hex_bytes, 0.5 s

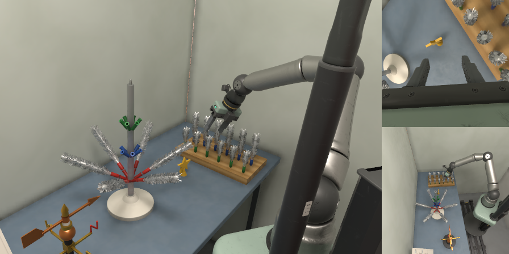R 140 586 1171, -37 92 16, 87 28 41, 58. Base. Camera 787, 4 45 89, 100 -8 0

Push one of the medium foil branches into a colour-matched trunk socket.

72DDA468856578D728787800800800
